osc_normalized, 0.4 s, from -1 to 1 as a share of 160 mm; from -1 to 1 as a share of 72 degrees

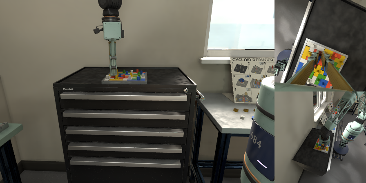R 626 -484 47, 0 0 -100, 26 -97 0, 11. Base. Camera 454 425 232, 5 -95 -31, -100 -5 0

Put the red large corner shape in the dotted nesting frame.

[0.000, 0.001, -0.012, 0.000, 0.000, 0.000, 1.00, 0.000, 0.000, 0.000]
